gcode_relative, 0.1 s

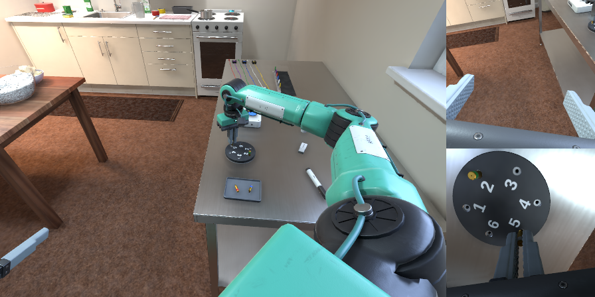R 590 -582 47, 0 -1 -100, 33 94 -1, 7. L 535 53 233, 58 -72 -38, -82 -50 -29, 110. Camera 115 -62 586, 55 -54 -64, -70 -71 0

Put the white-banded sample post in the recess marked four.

T1 G91 G1 X-0.2 Y0.2 Z2.7 A0.0 B0.0 C0.0 S4.1
